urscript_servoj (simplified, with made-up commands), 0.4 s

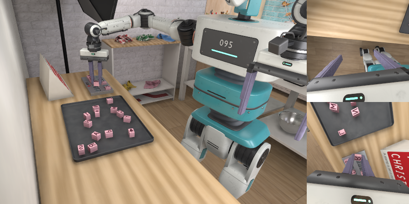R joints 60 96 -68 95 -88 82 -49, 339 -574 79, 0 0 -100, 75 -67 0, 27. L joints 105 63 -71 132 118 -108 77, 290 241 255, 0 0 -100, 4 -100 0, 128. Torso joints 388. Base. Camera 810 375 530, -60 -64 -48, -75 66 6
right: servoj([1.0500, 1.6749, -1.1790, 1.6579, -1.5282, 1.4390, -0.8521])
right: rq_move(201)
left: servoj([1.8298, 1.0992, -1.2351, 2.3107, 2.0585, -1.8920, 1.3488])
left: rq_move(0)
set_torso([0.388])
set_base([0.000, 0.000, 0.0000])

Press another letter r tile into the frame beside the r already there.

right: servoj([1.0087, 1.6988, -1.2079, 1.4218, -1.4746, 1.3910, -1.5679])
right: rq_move(220)
